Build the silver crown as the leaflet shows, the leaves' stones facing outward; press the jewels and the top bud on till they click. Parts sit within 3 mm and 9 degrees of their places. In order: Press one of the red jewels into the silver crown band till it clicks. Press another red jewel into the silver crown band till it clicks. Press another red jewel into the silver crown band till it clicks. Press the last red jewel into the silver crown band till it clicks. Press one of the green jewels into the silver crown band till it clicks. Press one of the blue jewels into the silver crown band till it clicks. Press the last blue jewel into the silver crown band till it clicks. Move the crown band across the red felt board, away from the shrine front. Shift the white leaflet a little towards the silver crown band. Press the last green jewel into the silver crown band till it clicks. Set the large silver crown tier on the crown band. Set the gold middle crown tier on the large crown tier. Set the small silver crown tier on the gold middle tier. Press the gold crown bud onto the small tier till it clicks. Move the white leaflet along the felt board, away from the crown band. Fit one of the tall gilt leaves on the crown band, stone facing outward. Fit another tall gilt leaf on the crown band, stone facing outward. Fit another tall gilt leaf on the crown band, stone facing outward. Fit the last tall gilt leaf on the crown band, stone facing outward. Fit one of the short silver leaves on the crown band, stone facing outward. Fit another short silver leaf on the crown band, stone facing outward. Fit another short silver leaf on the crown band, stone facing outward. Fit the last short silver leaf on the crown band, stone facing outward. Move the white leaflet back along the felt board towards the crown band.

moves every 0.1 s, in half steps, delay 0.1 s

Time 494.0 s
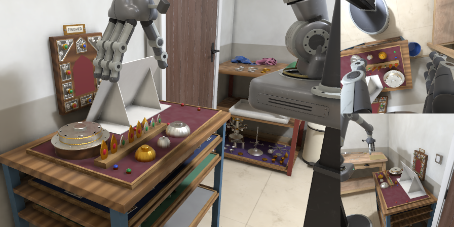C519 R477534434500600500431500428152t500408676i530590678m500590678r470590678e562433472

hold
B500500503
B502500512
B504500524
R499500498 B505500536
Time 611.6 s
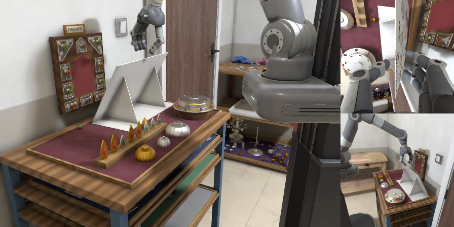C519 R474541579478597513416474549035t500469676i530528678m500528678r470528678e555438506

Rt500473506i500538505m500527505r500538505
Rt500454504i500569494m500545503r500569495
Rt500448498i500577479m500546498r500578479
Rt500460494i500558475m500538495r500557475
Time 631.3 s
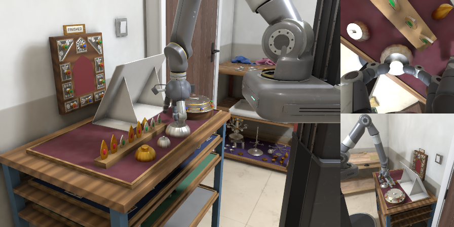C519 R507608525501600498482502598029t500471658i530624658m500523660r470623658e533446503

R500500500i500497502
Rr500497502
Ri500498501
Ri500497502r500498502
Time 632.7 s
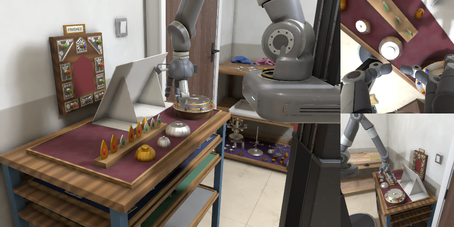C519 R510589533499600498482501598017t500476657i530621660m500517659r470621661e546437496

Rt500505500m500496500
Rt500505500m500495500
Rt500504500m500495500
Rt500504500m500495500
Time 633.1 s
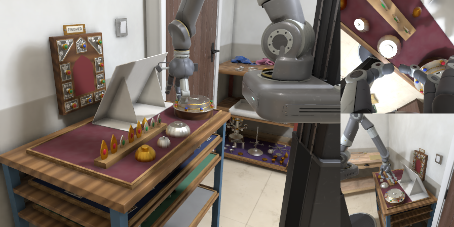C519 R510589534500600498481502598008t500482658i530624657m500513660r470625657e547437497

Rt500492500m500512500
Rt500483500m500522500
Rt500483500
hold
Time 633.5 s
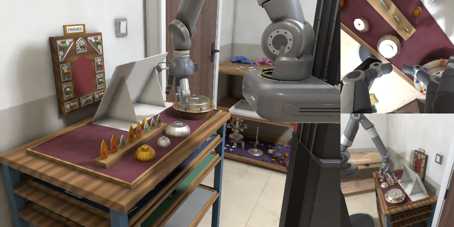C519 R510589534500600498481502598020t500477658i530624657m500520660r470625657e547437497

hold
hold
hold
hold
hold
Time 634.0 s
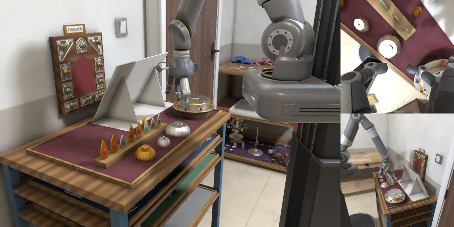C519 R510589534500600498481502598044t500465658i530624657m500532660r470625657e547437497

hold
R497514488
R491528477
R487538468
R488540466
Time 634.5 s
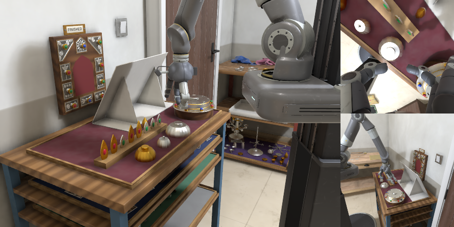C519 R508593531500600498481502598044t500465658i530624657m500532660r470625657e545438498

R493534470
R494526478
R495514489
hold
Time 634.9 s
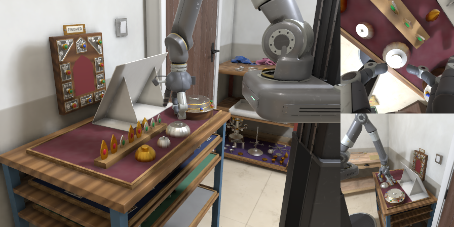C519 R507600525500600498481502598044t500465658i530624657m500532660r470625657e539441499

hold
hold
hold
R499510498
R501520497502502499500
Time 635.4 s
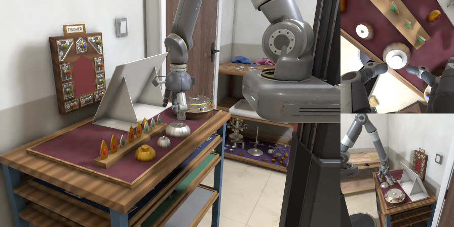C519 R507600525500600498481502598044t500465658i530624657m500532660r470625657e538441499

R500524500
R500522500500500500500
R500518500
R500514500
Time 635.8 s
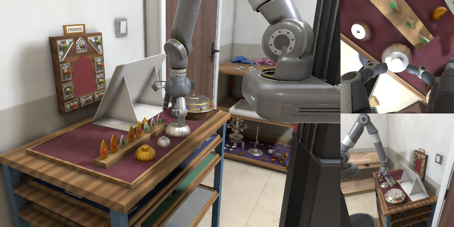C519 R507605525501600498482502598044t500465658i530624657m500532660r470625657e535444501

R500510500
R500506500
hold
hold
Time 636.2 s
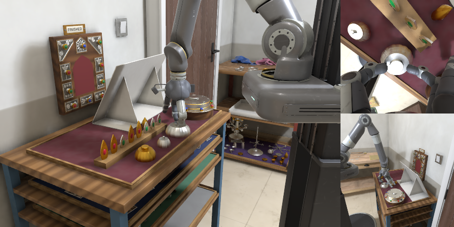C519 R506607525500600498482502598044t500465658i530624657m500532660r470625657e533446502

hold
Rt500507500m500495500
hold
Rm500495500
Rt500504500m500495500
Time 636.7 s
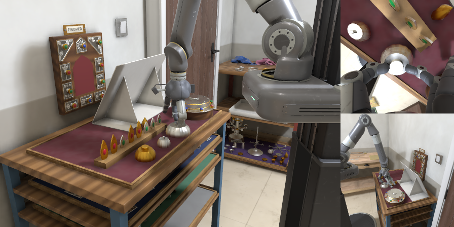C519 R506607525500600498482502598035t500470658i530624657m500528660r470625657e533446502

Rm500495500
Rt500497500m500495500
R500502500t500498500m500499500
Rt500502499i500499501m500495498r500498502
Ri500497502r500497503
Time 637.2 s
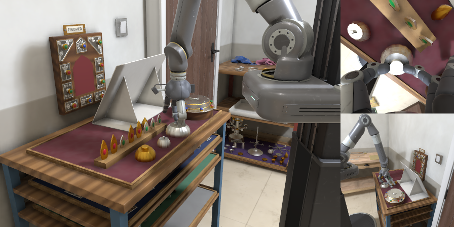C519 R506607525500600498482502598030t500471658i530624657m500524660r470625657e533446502

Rt500504498i500497503m500495498
Rr500497502
Ri500495504r500498502
Ri500497502
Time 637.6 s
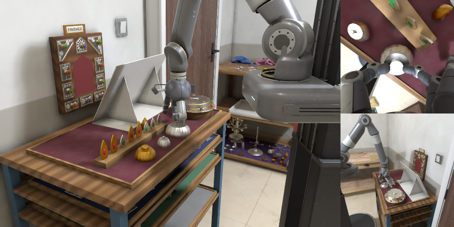C519 R507607525500600498482502598028t500472658i530622660m500523660r470621660e533446502

Rt500503499r500497503
Ri500498501r500499501
hold
hold
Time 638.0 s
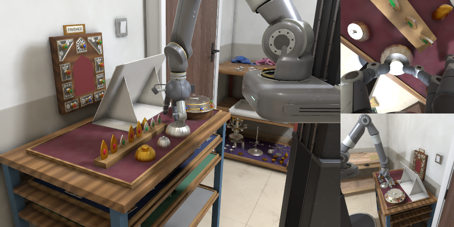C519 R507607525500600498482502598028t500472658i530618662m500523660r470619662e533446502

Rt500502499i500501500m500498499
Rt500500499i500501499m500499500r500499500
Rt500498500m500502500
Rt500497500m500503500
Rt500497500
Ri500501499m500503500r500501500
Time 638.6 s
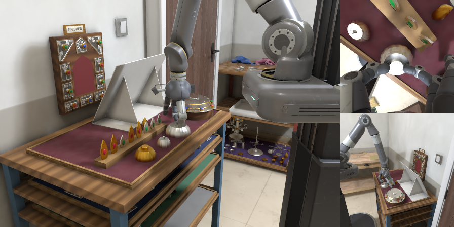C519 R507608525500600498482502598032t500470657i530617663m500525660r470618662e533446502

Rt500500501i500504497r500504498
Rt500501500i500505496m500502500r500504497
R500498500503500501500t500501500i500505497r500503497
R500498500507500501500i500504497r500503497
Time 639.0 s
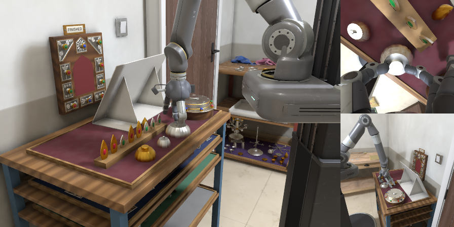C519 R506608525500600499482501598035t500469658i530621660m500527660r470622660e533446503

R501498497507500501500
R499500498504500500500i500501499r500505496
hold
Rr500503497
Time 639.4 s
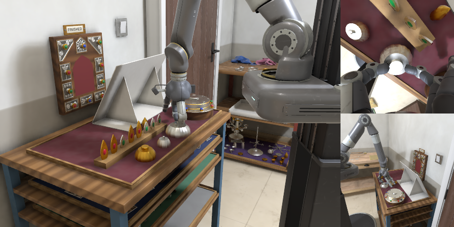C519 R506607525500600503482497598035t500470657i530624657m500528660r470623659e532446499

hold
Rt500505500m500496500
hold
Rm500496500
Rt500498500m500496500
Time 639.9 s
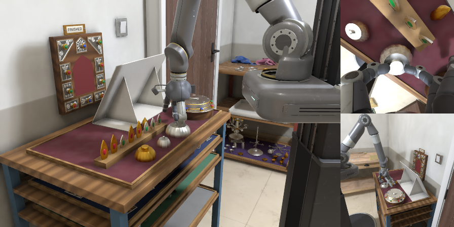C519 R506607525500600503482497598030t500472658i530624657m500525660r470625657e532446499

Rt500501499m500496498r500499501
Ri500497503m500496498r500496503
Rt500503499i500495504m500496499r500495505
Rt500503499m500496499r500495505
Rr500496504
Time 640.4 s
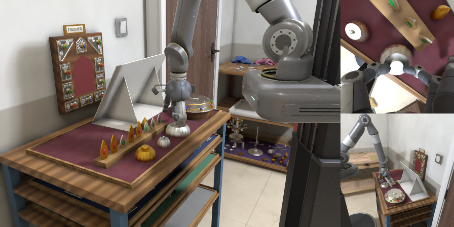C519 R506607525500600503482497598028t500472657i530622659m500524659r470622659e532446499

Rt500504499i500497502m500495499r500499501
Ri500496503m500494498
hold
Rt500506498i500496503m500492497r500499500
hold
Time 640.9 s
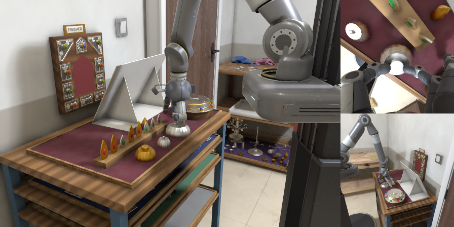C519 R506607525500600503482497598028t500472658i530616664m500523660r470619662e532446499

Ri500496503m500491496r500498501
Rt500507497m500490496r500493505
Ri500497502m500489496
Rt500508497i500497502m500488495r500493505
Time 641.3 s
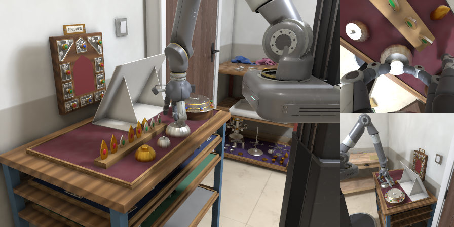C519 R506607525500600503482497598028t500473658i530612667m500524660r470614665e532446499

R500500500
R500498500t500509496i500497502m500487494r500497502
R500494500i500497502m500485494r500497502
R500488500
R502484499t500511495i500497502m500484492r500497502
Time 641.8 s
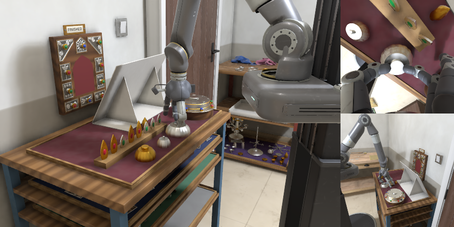C519 R506607525500600503482497598027t500473658i530608669m500524660r470609669e532445499

R502480499t500512495i500497502m500482491r500497502
R500476500
R498474501t500513494i500497502m500481490r500497501
R498480501
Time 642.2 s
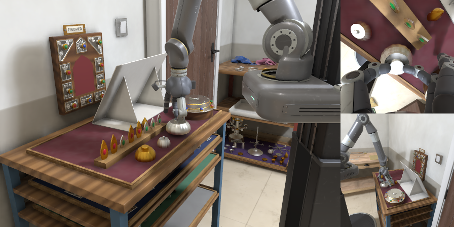C519 R507603525500600503482497598027t500473659i530605671m500523661r470605671e535442496

Rt500514493i500497501m500479489r500497501
R500498500r500497502
Rt500514492i500497501m500478488r500497502
hold
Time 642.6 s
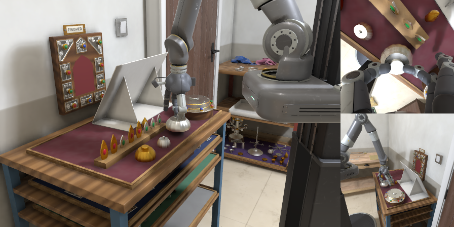C519 R506600525500600503482497598027t500473659i530601673m500523661r470602673e536441495

R500488500t500515492i500497502m500476487r500497501
R500470500
R507452514t500516491i500496502m500475486r500497501
R516444543
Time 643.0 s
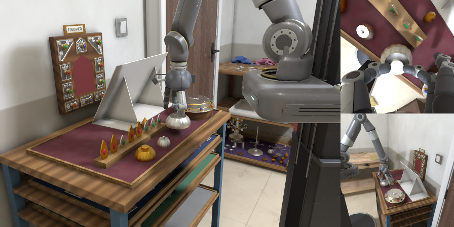C519 R507596525500600503482497598027t500473659i530599675m500523661r470598674e539439493

R524448568i500497501r500498501
R529460584
R531470589
R531474589
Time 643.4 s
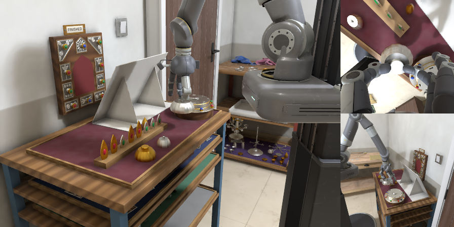C519 R512586541500600503482497598027t500473659i530595676m500523661r470596675e548436494

R531474589
R532474591
R532474591
R532474591r500499501
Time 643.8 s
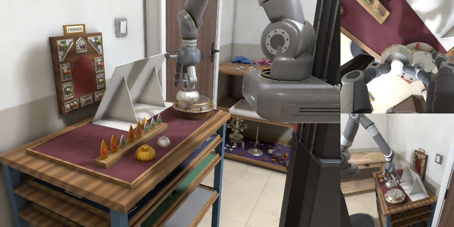C519 R518581559500600502482498598027t500473659i530595676m500523661r470596675e551437501

R531480587500498500500e515514541
R531490583
R525506566
R513526536
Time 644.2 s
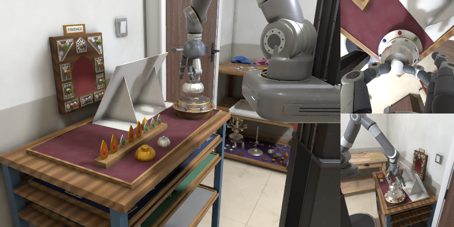C519 R526577580500600502481498598027t500473659i530595676m500523661r470595676e554440511

R503528512
hold
R499500498
hold
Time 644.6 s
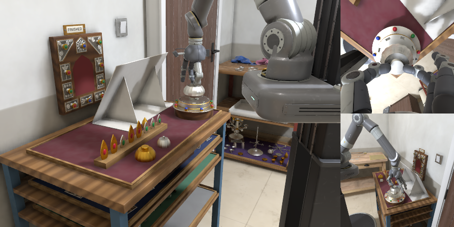C519 R527582583500600502481498598027t500473659i530595676m500523661r470595676e553444516

hold
R499510498
R500520496
R500520496
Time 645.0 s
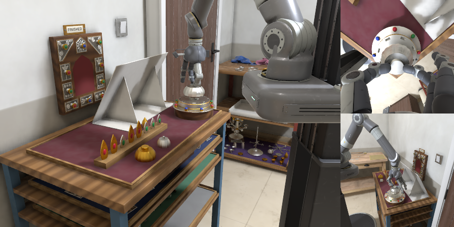C519 R527583583500600502481498598027t500473659i530595676m500523661r470595676e552444516

R499516498
R500514500
R500510500
R500508500
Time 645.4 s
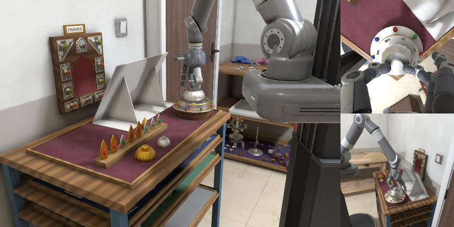C519 R527587583500600502481498598027t500473659i530595676m500523661r470595676e551446518

R500506500
hold
R499500498
hold
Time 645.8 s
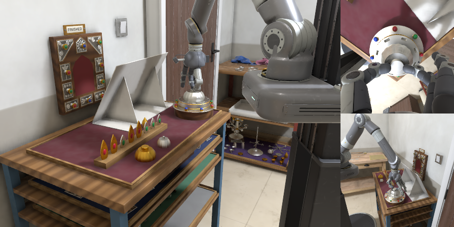C519 R527588583500600502481498598027t500473659i530595676m500523661r470595676e551446519

hold
Rt500509496m500487494
R499498498t500501500m500499500
R499496498t500498500m500501500
R499496498t500496500m500503500
Rt500495500m500504500
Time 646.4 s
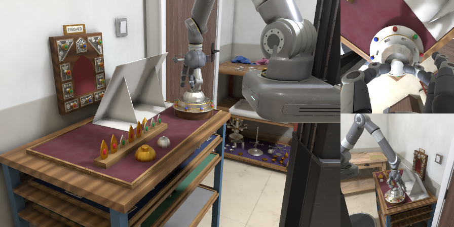C519 R527588583500600502481498598027t500474659i530595676m500524661r470595676e551446519

R500498500t500492500i500508496m500508500r500508496
Rt500494499i500516491m500507499r500517491
Ri500517490r500520488
Ri500516490m500502499r500519487
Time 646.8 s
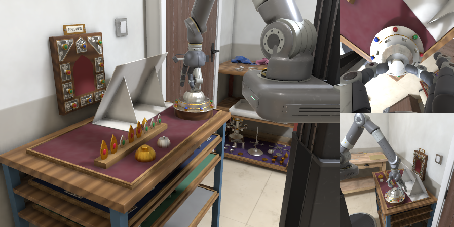C519 R527588583500600502481498598041t500467659i530602672m500531661r470602673e551446518

R500496500i500512492r500513490
R499476498i500510492r500509493
R498454490500504500500i500507494r500505496
R481456456500518500500i500505496
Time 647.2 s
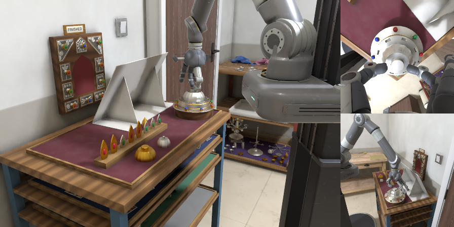C519 R527586583500600502481498598044t500465658i530619661m500533660r470622660e551445517

R463476418500532500500r500501499
R453498396500538500500i500501499
R450510391500540500500
R450516391499542498500r500502498
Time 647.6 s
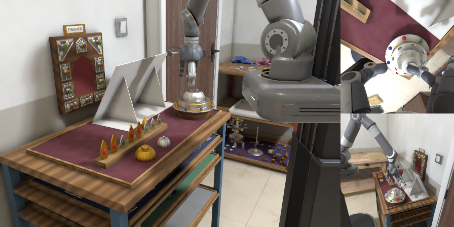C519 R520580567500600503502497600045t500465658i530625657m500533660r470623658e550439505

R450518391499542498500
R449518389498542501500
R449516389498542501500
R450516391500542500500
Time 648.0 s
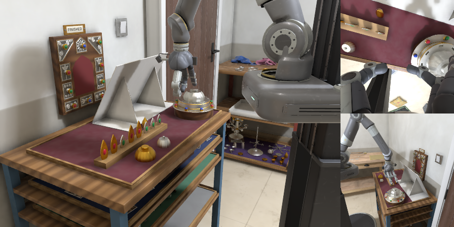C519 R509584542501600503534497594045t500465658i530625657m500533660r470623659e544436492

R450516391500542500500
R450516391498542501500
R451518393498542501500e476506454
R451518393498542501500
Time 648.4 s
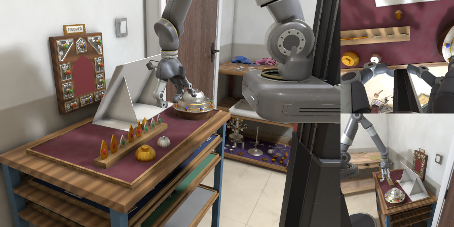C519 R499587521502600502560497580045t500465658i530625657m500533660r470623659e538436479

R450516391498542501500
R450516391498542501500
R451518393498540501500
R454524404500536500500
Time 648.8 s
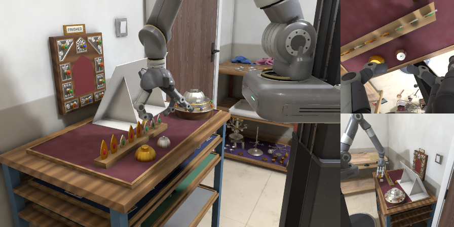C519 R486591493502600501585497553045t500465658i530625657m500533660r470623659e532439466

R461532419500532500500
R476538445499520503500
R489540477499508503500
R497526495498502501500
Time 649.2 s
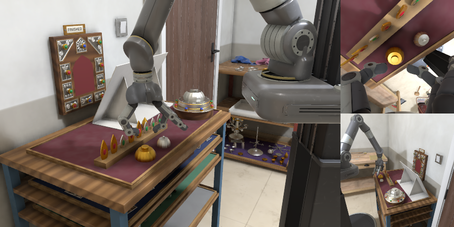C519 R478598475502600501595497532045t500465658i530625657m500533660r470623659e524445454

R500508500
hold
hold
hold
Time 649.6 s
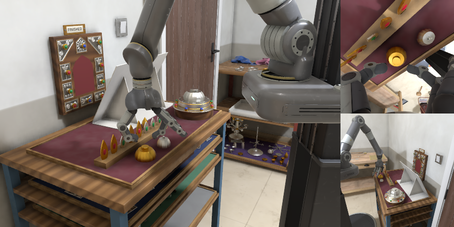C519 R478602474502600501595498531045t500465658i530625657m500533660r470623659e522447454

hold
R501510502t500503500m500495500r500502498
R501520502
R498524501t500507500m500495500
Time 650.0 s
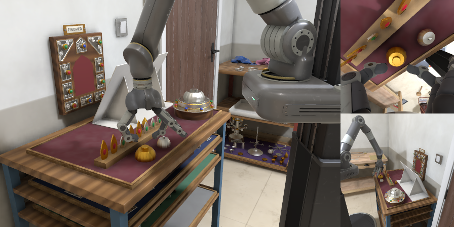C519 R478602474502600501595498531043t500465658i530625657m500532660r470623659e521447454

R498522501t500503500i500500501m500497499r500502498
R500518500t500508497i500495504m500489495r500499500
R500514500t500500499i500499501m500497499r500502498
R500510500t500505498i500498502m500491497r500501499
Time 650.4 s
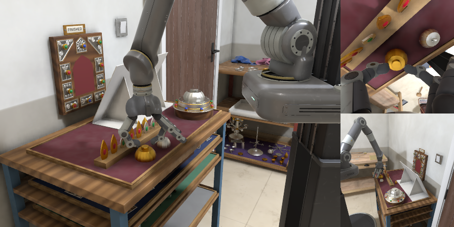C519 R478607474502600501595498531031t500471657i530624658m500525659r470621660e518450455

R500506500t500499502i500505496m500504503r500505496
Rt500500501
Rr500505496
Ri500503497r500504496
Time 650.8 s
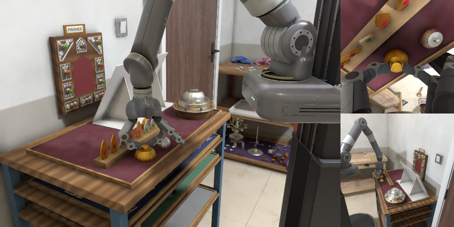C519 R478609474502600501595498531028t500472658i530622659m500523659r470621660e516451455

Rr500502498
Rt500505500i500502498m500496500
Rt500506500m500495500
Rm500495500
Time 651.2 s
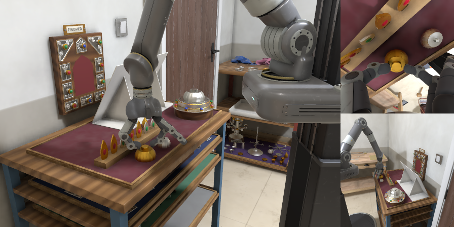C519 R478609474502600501595498531030t500472657i530622659m500525660r470624657e516451455

Rm500495500
Rt500497500m500495500
Rt500498500m500499500
Rt500501499i500501499m500496498r500498502
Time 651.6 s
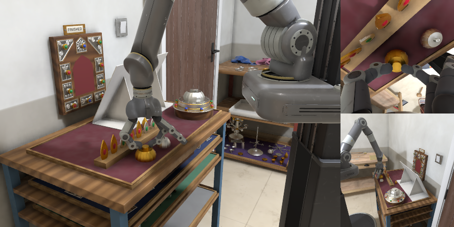C519 R478609474502600501595498531019t500476658i530622659m500519661r470625657e516451455

R498502501i500499500r500495504
Rt500504499m500495498
Ri500500499r500496503
Rr500497502
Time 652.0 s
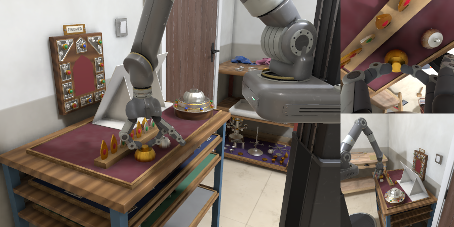C519 R478609475502600501595498531018t500476657i530618663m500518660r470620661e516451455

Ri500504497r500497502
hold
hold
hold
hold
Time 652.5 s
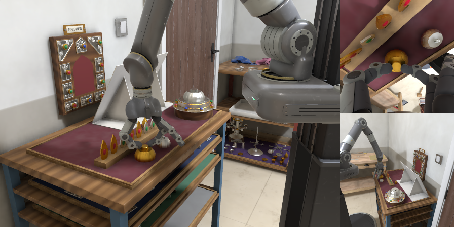C519 R477609475502600501595498531018t500477658i530620662m500518660r470616663e516451455

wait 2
Rt500502499m500497499
Rt500500499m500499500
Rt500498500m500502500
Rt500497500m500503500
hold
Rm500503500r500501499
Rt500500501i500503498r500504497
Rt500501500i500504497m500502500r500506495
Rt500501500r500506496
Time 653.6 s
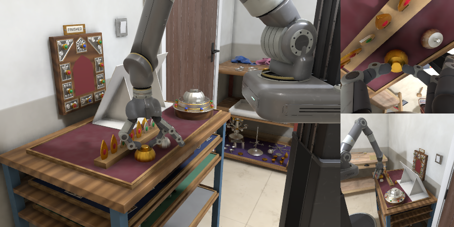C519 R478609475502600501595498531024t500474657i530620661m500521660r470617663e516451455

R500498500i500503497r500504497
R500496500r500502498
hold
hold
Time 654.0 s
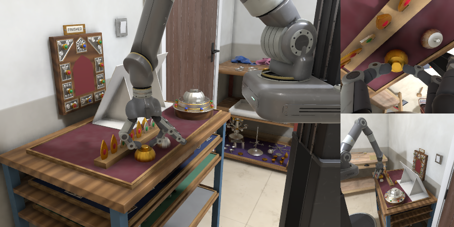C519 R477609475502600501595498531025t500475658i530624658m500523660r470622659e517451455

Rr500503497
Rr500503497
Rt500505500m500495500r500506495
hold
Rm500495500
